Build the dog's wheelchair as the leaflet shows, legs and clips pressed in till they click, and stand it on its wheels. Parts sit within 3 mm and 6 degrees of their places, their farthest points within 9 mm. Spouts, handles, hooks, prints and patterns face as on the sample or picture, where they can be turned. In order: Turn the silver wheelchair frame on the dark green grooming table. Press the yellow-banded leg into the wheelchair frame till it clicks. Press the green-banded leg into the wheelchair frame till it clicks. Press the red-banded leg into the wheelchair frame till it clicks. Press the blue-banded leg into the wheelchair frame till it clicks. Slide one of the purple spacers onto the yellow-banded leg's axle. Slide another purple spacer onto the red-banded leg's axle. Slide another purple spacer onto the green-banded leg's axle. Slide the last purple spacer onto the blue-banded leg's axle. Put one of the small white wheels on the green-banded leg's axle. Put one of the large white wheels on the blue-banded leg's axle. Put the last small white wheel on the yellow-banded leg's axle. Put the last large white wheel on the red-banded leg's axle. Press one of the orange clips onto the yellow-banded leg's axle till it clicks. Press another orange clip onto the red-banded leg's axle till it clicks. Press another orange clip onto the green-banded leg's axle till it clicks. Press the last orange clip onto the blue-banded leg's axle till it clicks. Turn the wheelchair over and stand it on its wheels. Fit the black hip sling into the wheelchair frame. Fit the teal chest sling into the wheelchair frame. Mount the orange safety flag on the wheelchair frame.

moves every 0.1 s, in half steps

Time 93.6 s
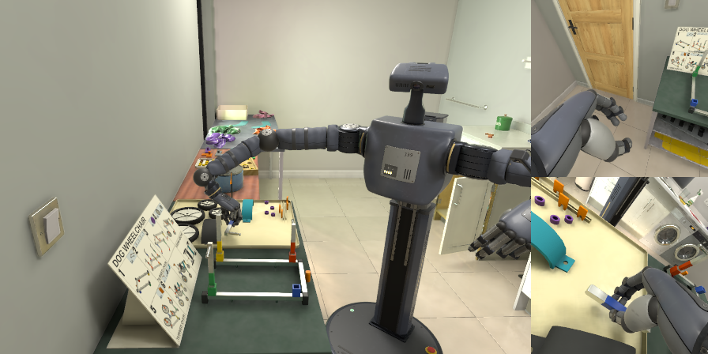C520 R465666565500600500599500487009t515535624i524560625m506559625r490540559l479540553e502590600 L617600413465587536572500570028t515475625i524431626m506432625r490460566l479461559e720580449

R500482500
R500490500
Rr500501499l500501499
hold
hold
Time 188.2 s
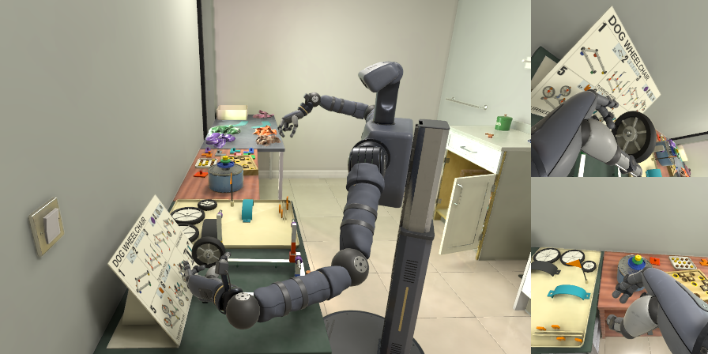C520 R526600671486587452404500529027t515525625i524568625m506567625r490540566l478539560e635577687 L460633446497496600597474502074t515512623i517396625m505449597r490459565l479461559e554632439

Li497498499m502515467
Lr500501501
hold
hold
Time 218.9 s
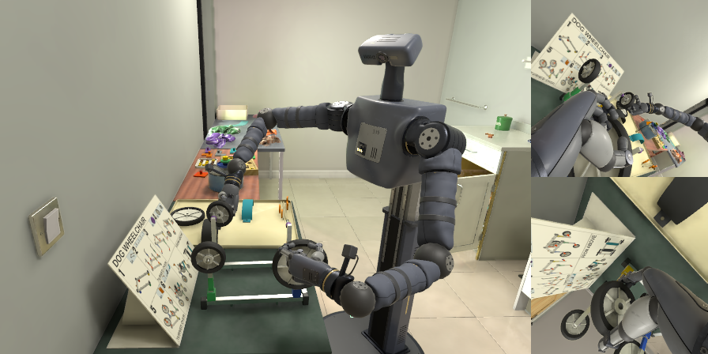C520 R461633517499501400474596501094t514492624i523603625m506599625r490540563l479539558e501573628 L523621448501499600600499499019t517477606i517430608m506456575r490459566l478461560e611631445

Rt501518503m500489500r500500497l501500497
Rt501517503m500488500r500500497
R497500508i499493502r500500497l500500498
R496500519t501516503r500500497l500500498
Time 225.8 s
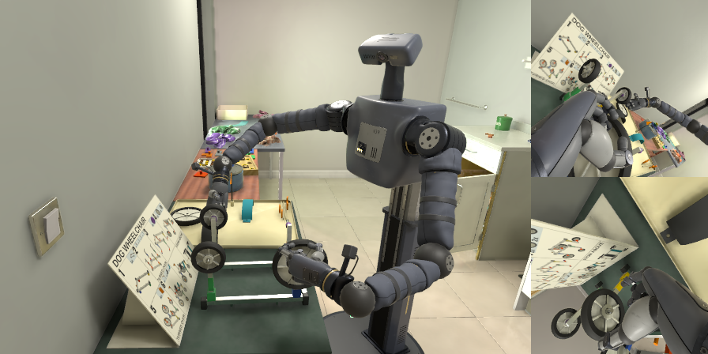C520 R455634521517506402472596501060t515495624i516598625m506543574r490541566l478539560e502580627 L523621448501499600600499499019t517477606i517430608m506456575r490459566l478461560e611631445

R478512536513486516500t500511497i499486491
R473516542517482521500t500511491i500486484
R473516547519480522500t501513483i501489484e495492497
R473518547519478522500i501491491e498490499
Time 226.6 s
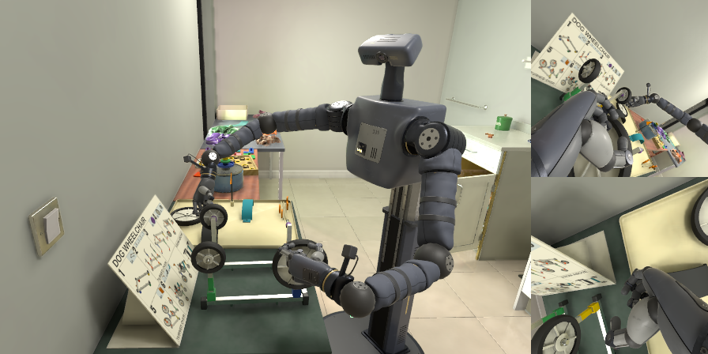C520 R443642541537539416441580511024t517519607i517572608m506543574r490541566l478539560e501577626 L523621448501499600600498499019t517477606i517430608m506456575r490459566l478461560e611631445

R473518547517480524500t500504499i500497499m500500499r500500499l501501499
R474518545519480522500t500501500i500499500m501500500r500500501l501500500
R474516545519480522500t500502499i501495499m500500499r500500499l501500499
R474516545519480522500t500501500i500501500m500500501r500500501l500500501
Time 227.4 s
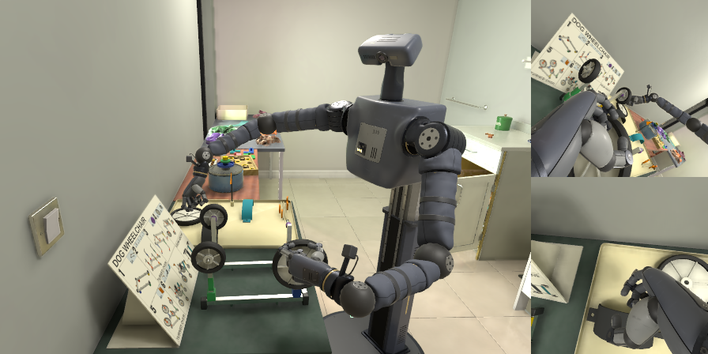C520 R432652563540573444414551506019t517523606i517571607m506543575r490541566l479539560e500577625 L523621448501499600600499499019t517477606i517430608m506456575r490459566l478461560e611631445

R474518545517480524500
R477520545517480524500
R477518545519480522500
R476518546520480524500
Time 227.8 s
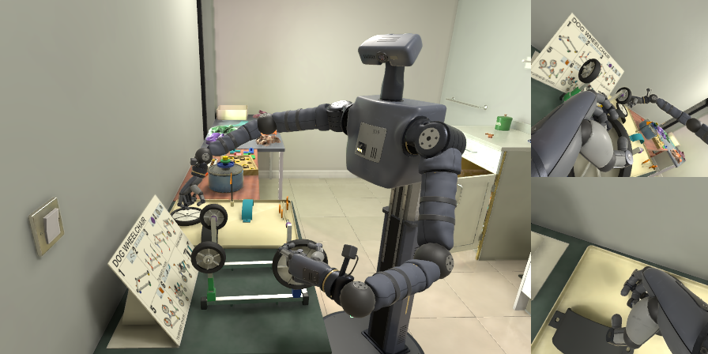C520 R426657574533586461406535498019t517523606i517571607m506543575r490541566l479539560e501578626 L523621448501499600600499499019t517477606i517430608m506456575r490459566l478461560e611631445

R476520546520480524500
R477520547519480522500
R477520545517480524500
R477520545517480524500
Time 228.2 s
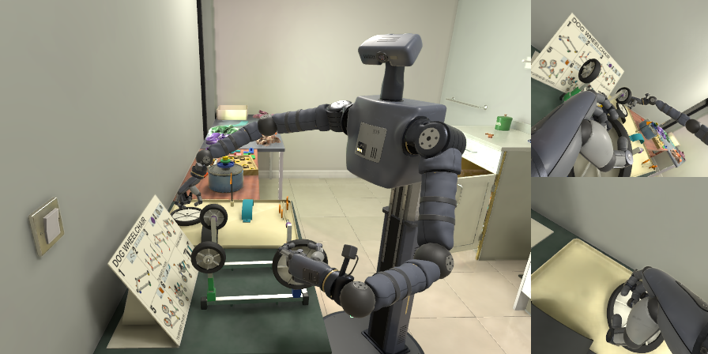C520 R420661585521595479403518486019t517523606i517571607m506543575r490541566l479539560e502580627 L523621448501499600600499499019t517477606i517430608m506456575r490459566l478461560e611631445

R477520547519480522500e502506501
R478520546519480522500
R478520543517480521500
R482518536515484517500
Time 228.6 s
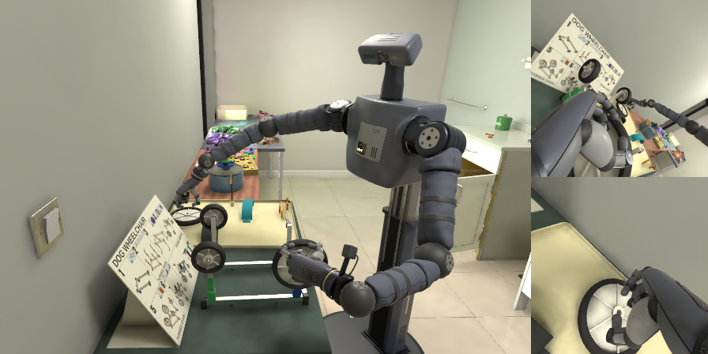C520 R414666595507600495404505472019t517523606i517571607m506543575r490541566l479539560e502582627 L523621448501499600600499499019t517477606i517430608m506456575r490459566l478461560e611631445

R488512525510490514500
R493506514506494509500
hold
hold
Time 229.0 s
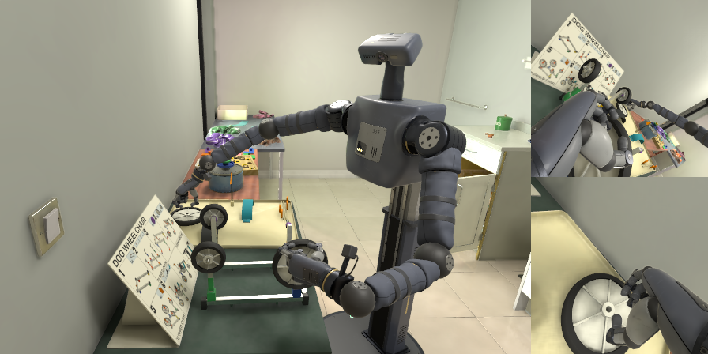C520 R412668599500600500405500467019t517523606i517571607m506543575r490541566l479539560e503584627 L523621448501499600600499499019t517477606i517430608m506456575r490459566l478461560e611631445

hold
hold
R500510500
R501522498
R501530498
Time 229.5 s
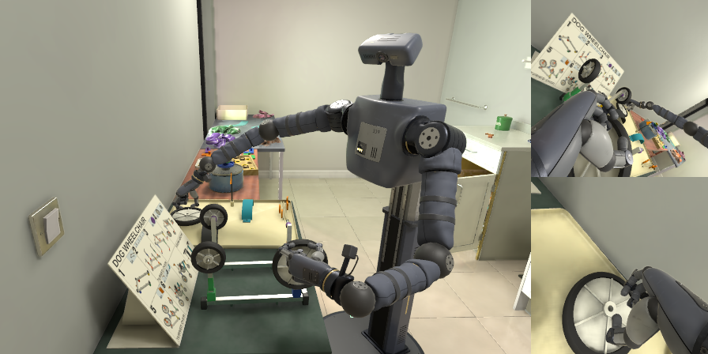C520 R412670599500600500405500467019t517523606i517571607m506543575r490541566l479539560e503585626 L523621448501499600600499499019t517477606i517430608m506456575r490459566l478461560e611631445

R500530500
R500528500
R500522500
R500518500
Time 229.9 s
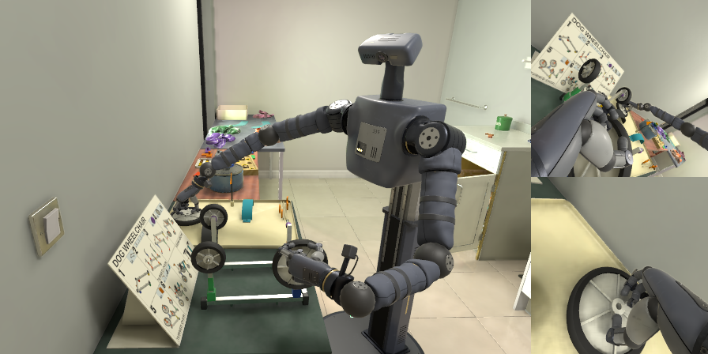C520 R412676599500600500405500468019t517523606i517571607m506543575r490541566l479539560e503590622 L523621448501499600600499499019t517477606i517430608m506456575r490459566l478461560e611631445

R500514500t501504500i500496500
R500508500t501505500
Ri500496500
Ri500496501
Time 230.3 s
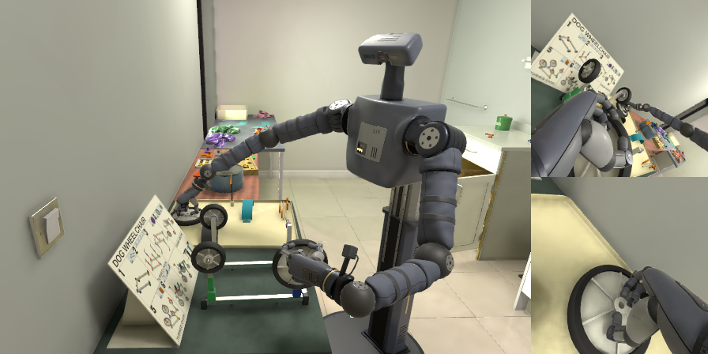C520 R412678599500600500405500468014t517526606i517567607m506543575r490541566l479539560e503592621 L523621448501499600600499499019t517477606i517430608m506456575r490459566l478461560e611631445

Rt499497500i500496501
Ri500496501
Rt500501500i500499500
Rt501507498i501496498m500500498r500500498l500500498
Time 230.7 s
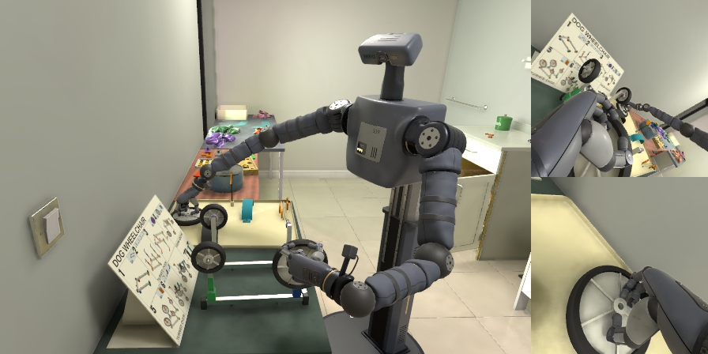C520 R412678599500600500405500468014t517524606i518563607m506543574r490541566l479539560e503592621 L523621448501499600600499499019t517477606i517430608m506456575r490459566l478461560e611631445

Rt501512496i501493496m500500497r500500497l500500497
R500496500t501511496i502490495m500500497
R500486500t501512496i502489495m500500497r500500497l501500497
R500472500i502488495m500500497r500500497
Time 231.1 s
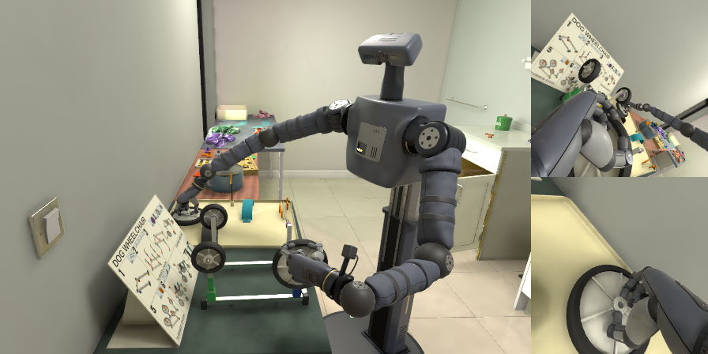C520 R412677599500600500405500468011t518528606i518564607m506543571r490540563l479539557e503591622 L523621448501499600600498499019t517477606i517430608m506456575r490459566l478461560e611631445

R502460501m500500497l501501498
R502456501m500500497r500500497l500500498e497464522
R500458500
R498468499m500500497r500500497l500500498
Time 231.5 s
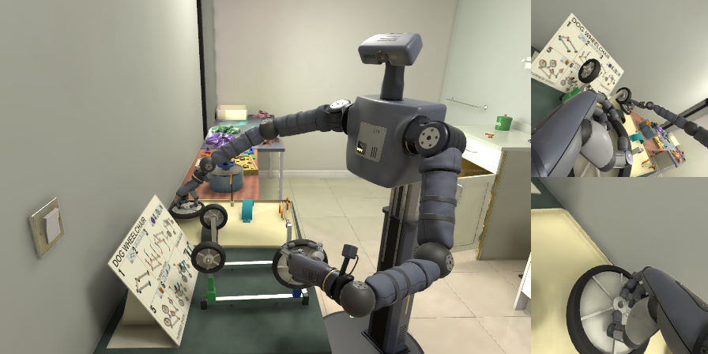C520 R412668599500600500405500468010t518528607i517564608m506543567r491540560l479539554e503584627 L523621448501499600600499499019t517477606i517430608m506456575r490459566l478461560e611631445

R501480498
Rm500500497r499501498l500501498
hold
R500498500
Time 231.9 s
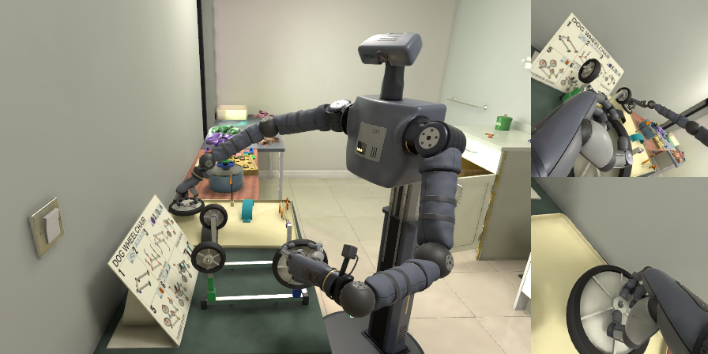C520 R412666599500600500405500468010t518528607i517564608m506543564r490541557l479540552e503582628 L523621448501499600600499499019t517477606i517430608m506456575r490459566l478461560e611631445

Rt499510495i502487493m500501499r500501499l500501499
hold
hold
R517492490493502500500i503487493m500501499r500502499l500501500
R536484476484504499500
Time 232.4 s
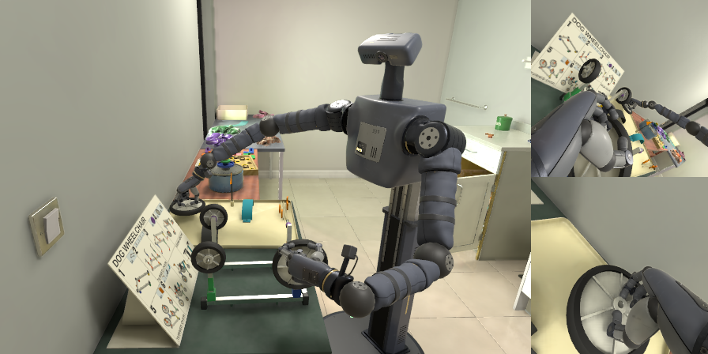C520 R415665597500600496405499469011t518528607i518564608m506545563r490543556l478542551e504581630 L523621448501499600600498499019t517477606i517430608m506456575r490459566l478461560e611631445

R556474463475506498500
R574466451467508499500
R579466448464508500500
R576468445463506497500
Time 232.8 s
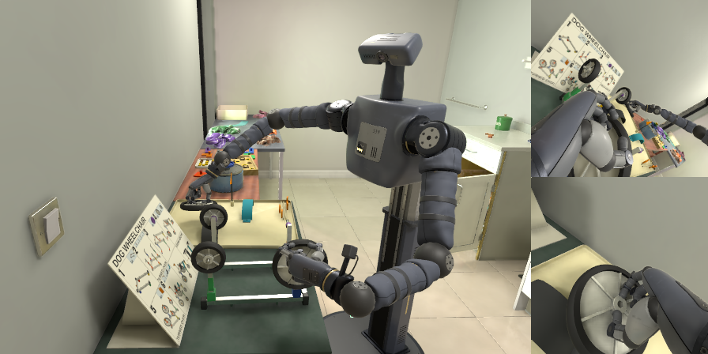C520 R430658586500596472403493475011t518528607i519564608m506545562r490543556l478542551e511576643 L523621448501499600600499499019t517477606i517430608m506456575r490459566l478461560e611631445

R573468443462506496500
R573470443462506496500
R571472442463504494500
R569474441462502491500
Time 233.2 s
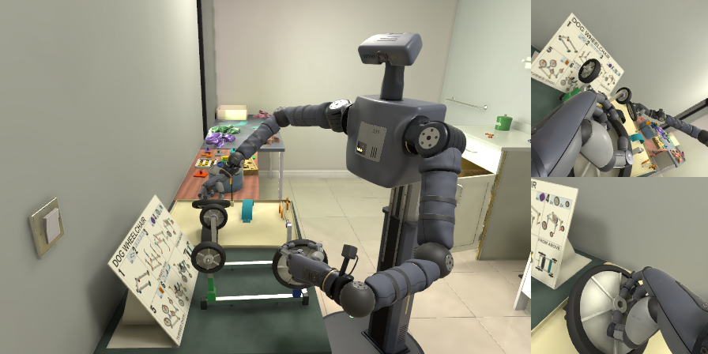C520 R446651572502584446402490481011t518528607i519564608m506545562r490543556l478542551e519575651 L523621448501499600600499499019t517477606i517430608m506456575r490459566l478461560e611631445

R571478439463502490500
R571480439464502485500
R571484442465502484500
R571484442466502482500
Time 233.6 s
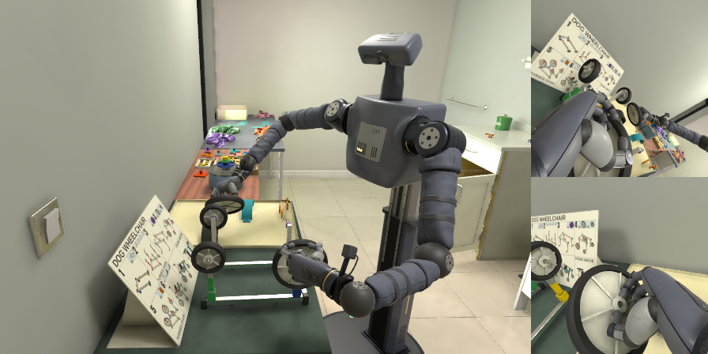C520 R462646558509567426401496484011t518528607i519564608m506545562r490543556l478542551e525580654 L523621448501499600600499499019t517477606i517430608m506456575r490459566l478461560e611631445

R574490444470502477500
R576492445470504477500
R580496450471506475500e544558506
R585498457473506476500e554562503
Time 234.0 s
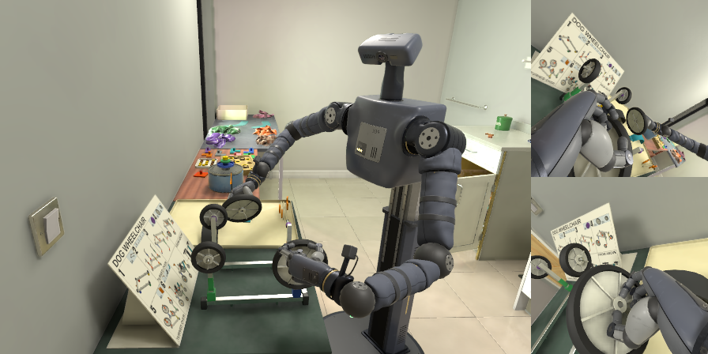C520 R479644546517546413401511487011t518528607i519565608m506545562r490543556l478542551e533592656 L523621448501499600600498499019t517477606i517430608m506456575r490459566l478461560e611631445

R589496459471508478500e575576500
R592500464470510480500e597586493
R596502469470512484500e617588485
R598500470467514487500e632582476
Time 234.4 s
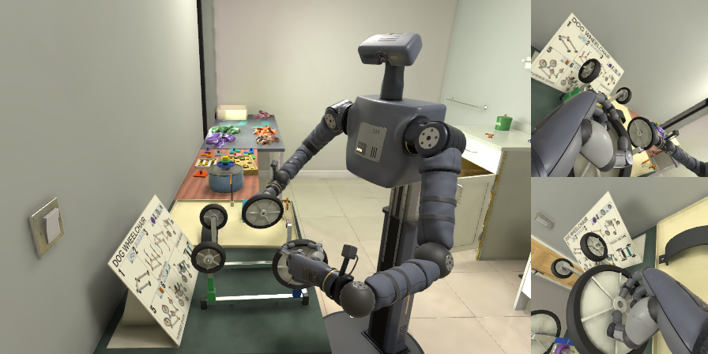C520 R500643538514523404403522491011t518528607i519565608m506545562r490543556l478542551e554610654 L523621448501499600600498499019t517477606i517430608m506456575r490459566l478461560e611631445

R597500472468514490500
R590500472470514491500
R566500467477510494500
R542500463487504498500t499510496i502487492
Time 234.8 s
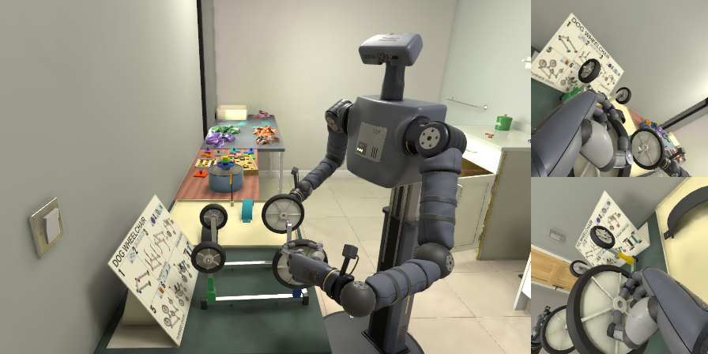C520 R517642531505503400404526495011t518528607i519565608m506545562r490543556l478542551e582623646 L523621448501499600600499499019t517477606i517430608m506456575r490459566l478461560e611631445

R519502465494502498500
R506502470498500499500
R501500484
hold
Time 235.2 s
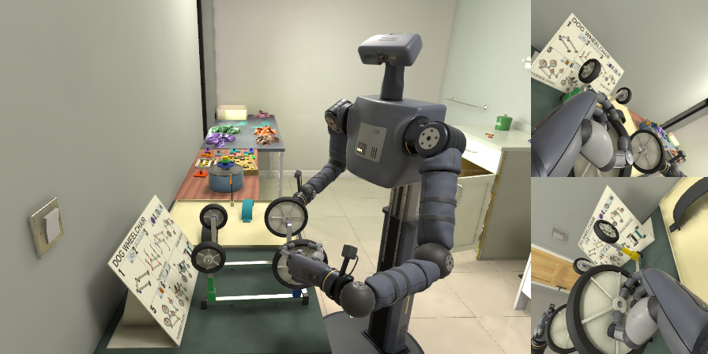C520 R518642526505501400404527495011t517528607i519564608m506545562r490543556l478542551e585627640 L523621448501499600600499499019t517477606i517430608m506456575r490459566l478461560e611631445

hold
hold
R501498496
R501498491502498501500
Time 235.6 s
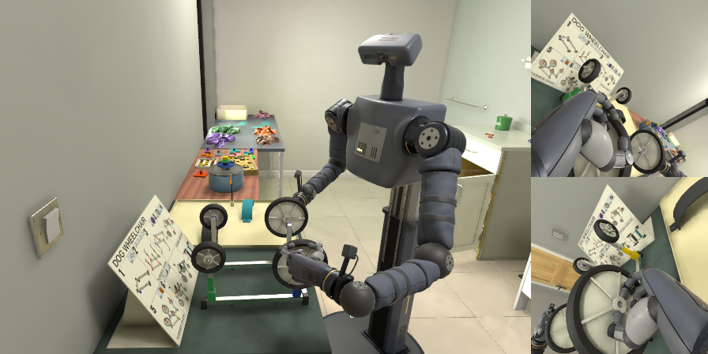C520 R519642526505501400404527495011t517528607i519564608m506545562r490543556l478542551e585627640 L523621448501499600600499499019t517477606i517430608m506456575r490459566l478461560e611631445

R500498490
R500498490501498498500
R501500491
R501500491
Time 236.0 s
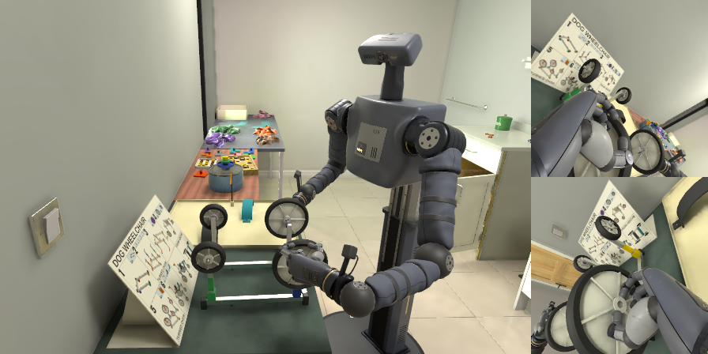C520 R519642524507502400404527494011t517528607i519564608m506545562r490543556l478542551e584628638 L523621448501499600600499499019t517477606i517430608m506456575r490459566l478461560e611631445

R501500491
R502498494
R501500496
hold
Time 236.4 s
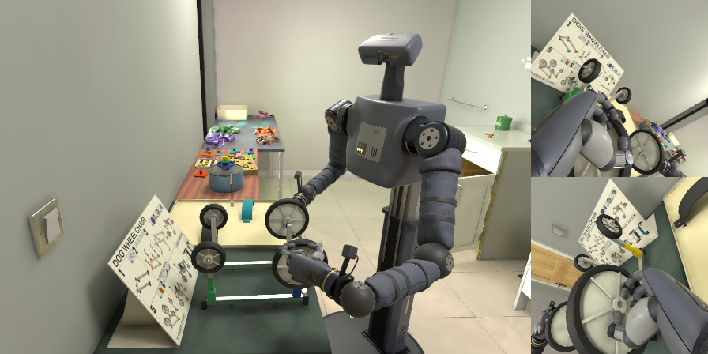C520 R519642522507502400404527494011t517528607i519564608m506545562r490543556l478542551e584629637 L523621448501499600600499499019t517477606i517430608m506456575r490459566l478461560e611631445

hold
hold
R501498496502500501500
R501498488t500507497i501490495
R501500484t500503499i500496498
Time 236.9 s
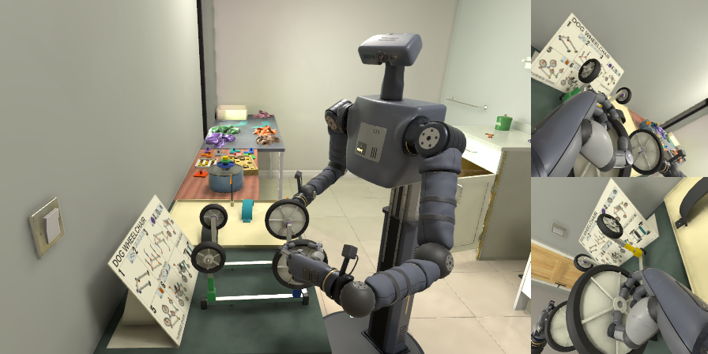C520 R519642521507503400404527494011t517528607i519564608m506545562r490543556l478542551e585630636 L523621448501499600600499499019t517477606i517430608m506456575r490459566l478461560e611631445

R501500484t500499500i500501500
R501498488t500497500i500502500
Rt499496500i500504500
R499500497t500495500i500504500
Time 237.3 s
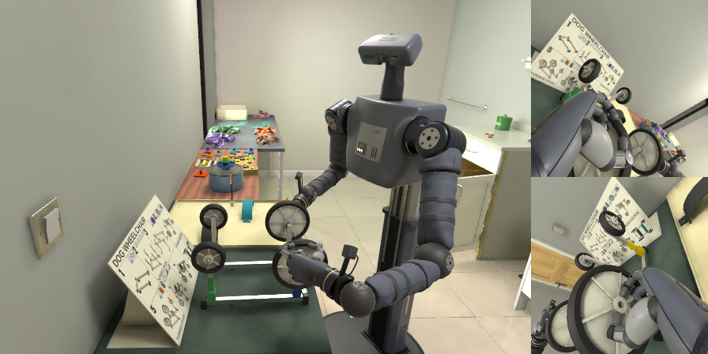C520 R519642518507503400404527494015t517526607i519567608m506545562r490543556l478542551e585632633 L523621448501499600600499499019t517477606i517430608m506456575r490459566l478461560e611631445

R501500496497500501500t500498500i500504500m500499502r500499501l500499501
R500500490t500499500i499502500m500499503r500499502
R500500483498500499500l500500501
R501500481498502499500l501500501
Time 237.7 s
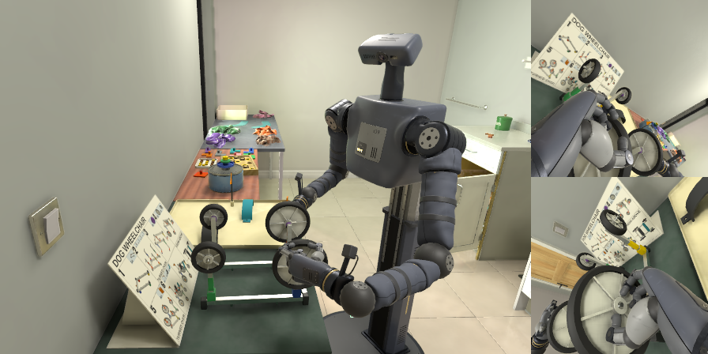C520 R519642516507501400404527494019t517523607i518570608m506544565r490542557l478541552e585633631 L523621448501499600600499499019t517477606i517430608m506456575r490459566l478461560e611631445

R501500484
hold
hold
hold
hold
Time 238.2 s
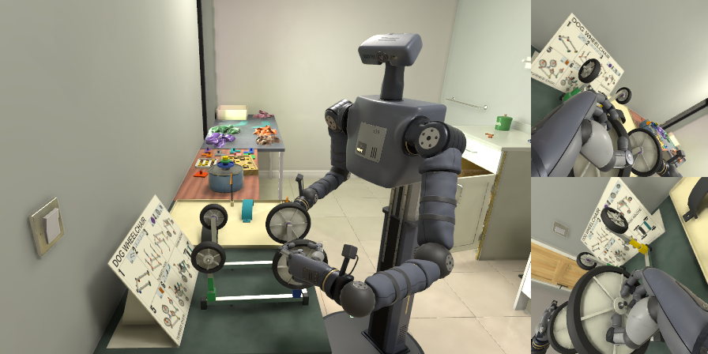C520 R519642514506501400404527495019t517523607i518570608m506544565r490542558l478541553e586634628 L523621448501499600600499499019t517477606i517430608m506456575r490459566l478461560e611631445

R500500510t499495501i499506500m500500504r500500502l500499502
R500500522t499494500i498507499m500500506
R497500539502498501500t500496499i499504499m500500506r500497504l501497503
R497500551504498501500t500499499m500500505r500498504l501498503
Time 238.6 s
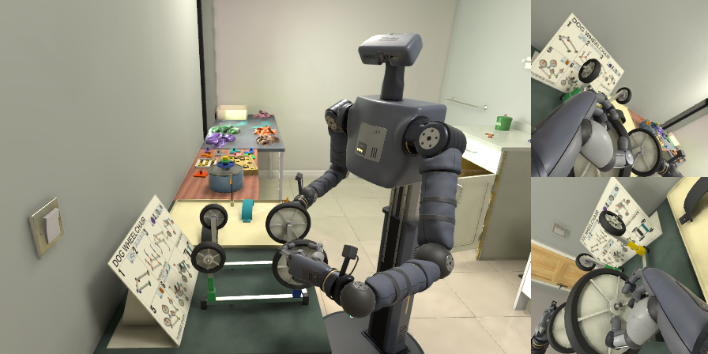C520 R519642519506501400404527494027t516518607i516576607m506544571r490541560l479540555e585631634 L523621448501499600600499499019t517477606i517430608m506456575r490459566l478461560e611631445

R498500545i500499500r500500502
R500500529r500500502l500500502
R499500512502500501500m500500501r500500502
R499500502l500500501
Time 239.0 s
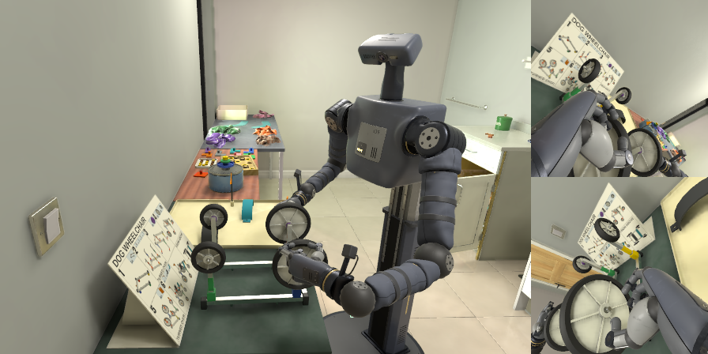C520 R519642526507504400404527494026t516518606i516575607m506544574r490540564l479538558e584627640 L523621448501499600600499499019t517477606i517430608m506456575r490459566l478461560e611631445

Rr500500502l500500501
hold
Rl500501501
Rt501499504i499503506
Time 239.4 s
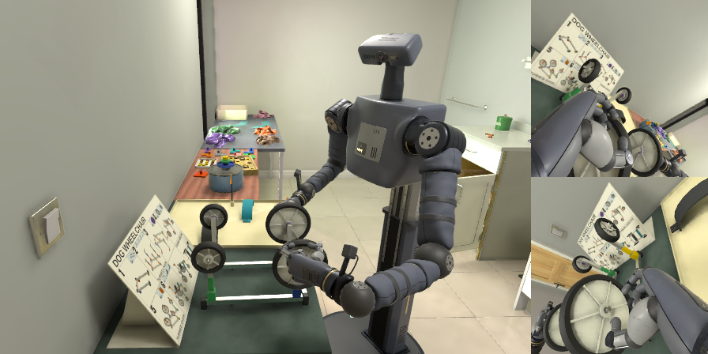C520 R518642526507504400404526495026t516518606i516575608m506544574r490540566l478539559e584627640 L523621448501499600600499499019t517477606i517430608m506456575r490459566l478461560e611631445

Rt503492512i498513514
Rt500481517i498523516
Rt497473512i500525509
Rt497478504i501515502
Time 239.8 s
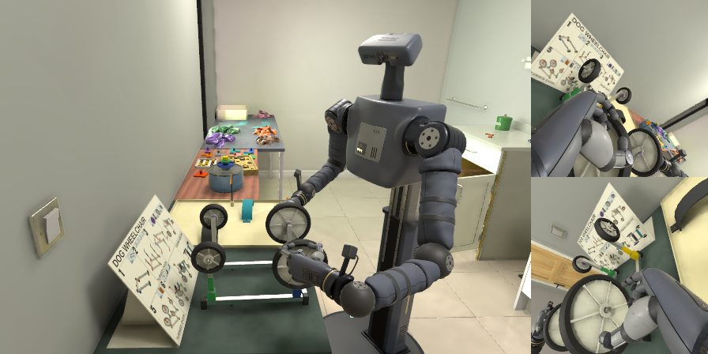C520 R518642526507504400404526495063t516495624i514603624m506544574r490540566l478539559e584627640 L523621448501499600600499499019t517477606i517430608m506456575r490459566l478461560e611631445

Rt498489499i501506499
Rt500496499
hold
hold
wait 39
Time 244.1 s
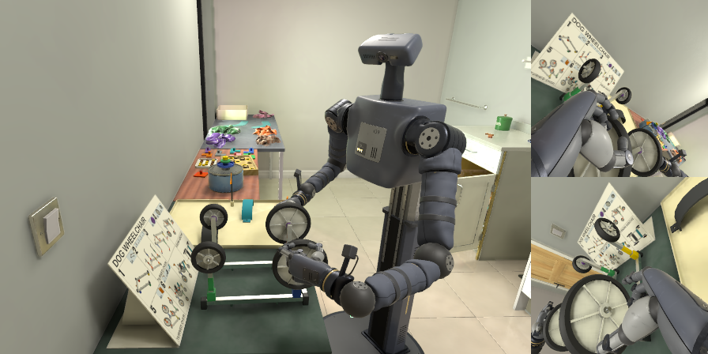C520 R518642526507504400404526495072t515488623i515606624m506544574r490540566l478539559e584627640 L523621448501499600600499499019t517477606i517430608m506456575r490459566l478461560e611631445

R498498503503496499500t500510502i500489502
R497498505508490498500t500517502i500482502
R494494505516484499500i500484501
R492492509521478497500t500511500i500488500
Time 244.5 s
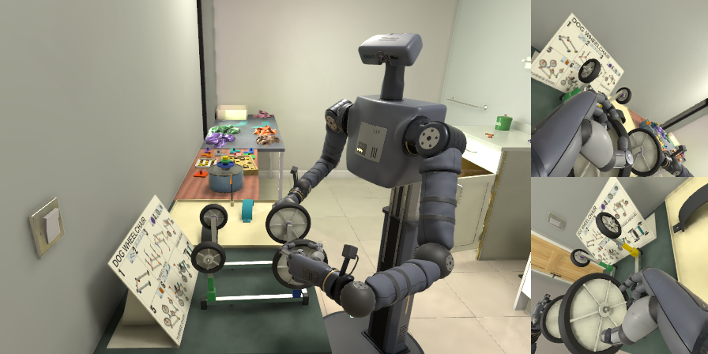C520 R518641527516512402405528488047t515504625i515588625m506544574r490540566l478539559e576624645 L523621448501499600600499499019t517477606i517430608m506456575r490459566l478461560e611631445

R490492510524474497500t500509499i500488500
R490494510523472499500t500511499i500488500
R489496509523472501500t500511500i500488500
R490500510522472503500t500511500i500490500
